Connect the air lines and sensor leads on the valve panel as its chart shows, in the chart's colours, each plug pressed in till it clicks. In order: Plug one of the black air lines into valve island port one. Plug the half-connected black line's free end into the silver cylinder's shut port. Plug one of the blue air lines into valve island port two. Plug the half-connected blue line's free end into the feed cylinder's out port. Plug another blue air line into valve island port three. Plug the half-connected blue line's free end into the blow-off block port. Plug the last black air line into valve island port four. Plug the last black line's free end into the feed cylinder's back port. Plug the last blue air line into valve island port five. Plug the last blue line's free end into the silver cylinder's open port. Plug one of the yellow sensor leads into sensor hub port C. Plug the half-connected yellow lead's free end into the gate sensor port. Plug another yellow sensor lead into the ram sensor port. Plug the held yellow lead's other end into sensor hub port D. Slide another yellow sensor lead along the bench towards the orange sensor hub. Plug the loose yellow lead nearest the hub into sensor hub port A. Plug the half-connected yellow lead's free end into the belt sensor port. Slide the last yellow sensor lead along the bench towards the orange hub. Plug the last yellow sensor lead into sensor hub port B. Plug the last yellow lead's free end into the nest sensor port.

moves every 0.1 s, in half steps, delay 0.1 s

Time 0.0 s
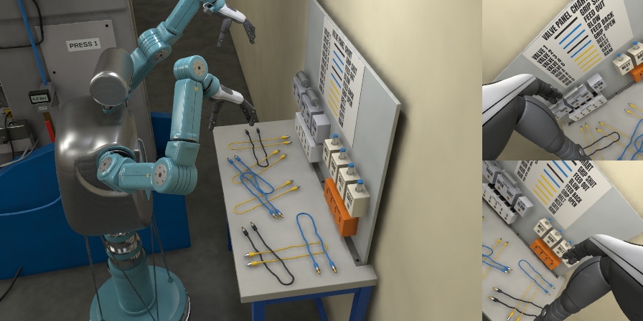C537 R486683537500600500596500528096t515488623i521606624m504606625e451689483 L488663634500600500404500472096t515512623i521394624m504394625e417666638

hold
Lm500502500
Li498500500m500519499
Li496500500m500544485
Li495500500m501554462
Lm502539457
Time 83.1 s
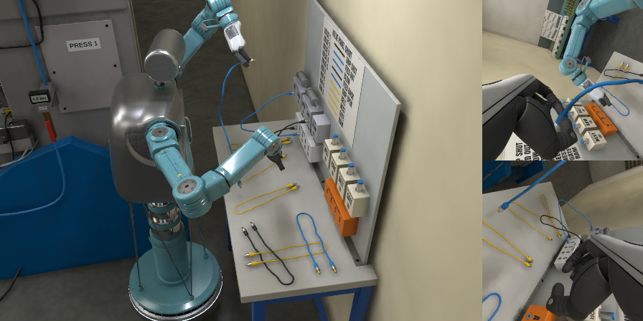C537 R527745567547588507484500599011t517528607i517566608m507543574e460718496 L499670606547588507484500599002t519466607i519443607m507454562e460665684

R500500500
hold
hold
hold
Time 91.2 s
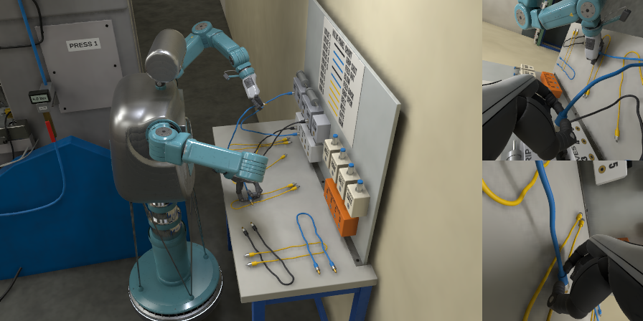C537 R500809589517585451595500532005t517532607i518562608m507543574e501734549 L511747663543590507484500599002t518466606i518443607m507454563e450701744

Ri501495500
Rt501501498i501497498
Rt501508494i502492494m500500497
Rt502515491i503486490
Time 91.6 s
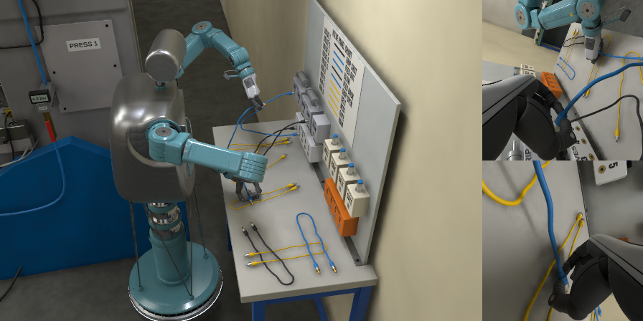C537 R500809589517585451595500532003t517533607i519558608m507543574e501734549 L511747663543590507484500599002t518466606i518443607m507454563e450701744

Rt502516492i503486491m500500497
R500496502t502516492i503484491m500500497
R498476504t502516492m500500497
R498454508m500500497e504472502
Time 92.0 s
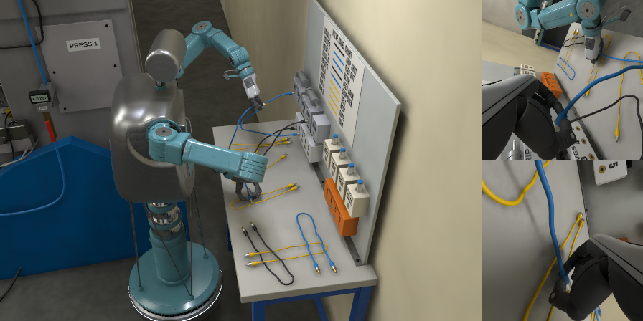C537 R500809589517585451595500532000t518535605i519557607m507543570e501734549 L511747663543590507484500599002t518466606i518443607m507454563e450701744

R498444508t502514493i503487492m500500497e506460502
R498446508t501514493m500500497
R498464506
Rt501515491i503487492m500501498
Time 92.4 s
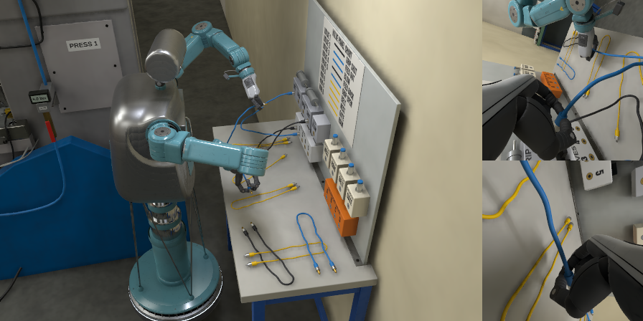C537 R500800590517585451595500532000t519540604i520550605m507544565e502727549 L511747663543590507484500599002t518466606i518443607m507454563e450701744

Rt501516490i503486491
hold
Rt501517489i503485490
hold
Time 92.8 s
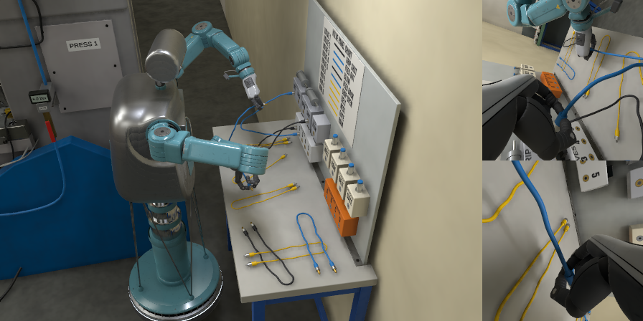C537 R500797591517585451595500532000t519540605i520550606m507545563e502727549 L511747663543590507484500599002t518466606i518443607m507454563e450701744

R502512494t500512493i502490493m500500502
R505524486t499500497i500503498m500499505
R504520488t498490501i498514501m500499509
R502508494t499489501i498515501m500499506
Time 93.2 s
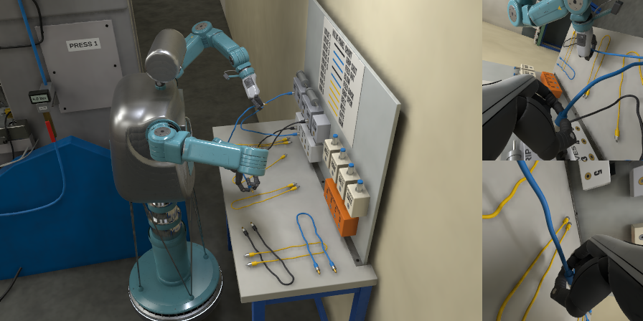C537 R500799590517585450595500532000t519540605i520551606m507545564e502728548 L511747663543590507484500599002t518466606i518443607m507454563e450701744

Rt499489503i498513501m500500505
Rt500495500i499507499m499500505
Rt500498500i500502500
Ri500499500
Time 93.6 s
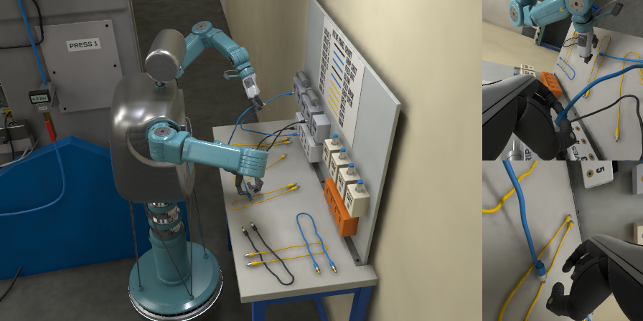C537 R500800589517585450595500532012t517528607i517568608m506544572e502728547 L511747663543590507484500599002t518466606i518443607m507454563e450701744

Ri500498500
hold
Ri500499500
hold
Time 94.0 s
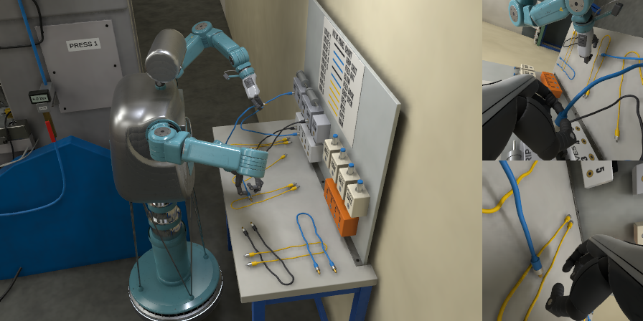C537 R500800589517585451595500532012t518528607i517567608m506544574e502728547 L511747663543590507484500599002t518466606i518443607m507454563e450701744

hold
hold
hold
hold
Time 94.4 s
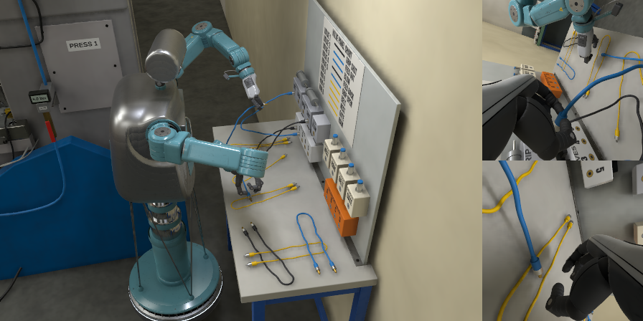C537 R500800589517585451595500532012t518528607i517567608m506544574e502728547 L511747663543590507484500599002t518466606i518443607m507454563e450701744

R497500514506498502500
R493502528512496504500
R491502534514496505500
R493502530512496504500
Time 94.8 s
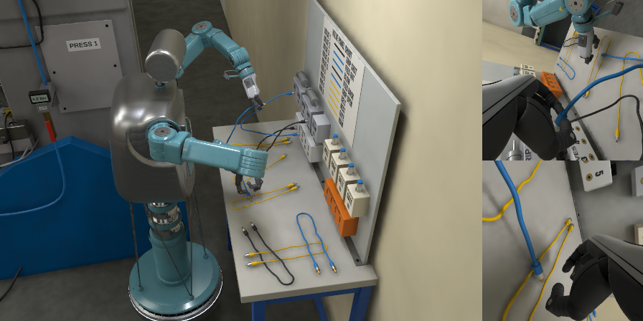C537 R500800592516587454594500533012t518528607i517567608m506544574e502729548 L511747663543590507484500599002t518466606i518443607m507454563e450701744

R495500520
hold
hold
hold
